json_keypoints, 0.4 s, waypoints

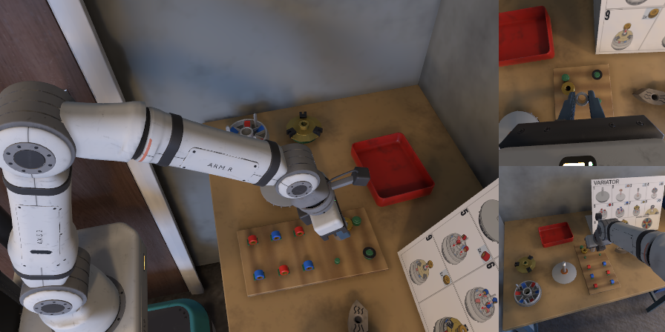R 616 -1 76, 41 0 -91, 0 -100 0, 23. Camera 435 -421 829, 3 63 -78, 98 -16 -9
{"arm": {"points": [566.7, -1.1, 185.6, 615.9, 20.5, 76.2, 616.0, -22.5, 76.2]}}

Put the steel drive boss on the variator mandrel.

{"arm": {"points": [507.4, 105.3, 260.0, 553.0, 126.7, 150.6, 557.6, 107.1, 150.5]}}
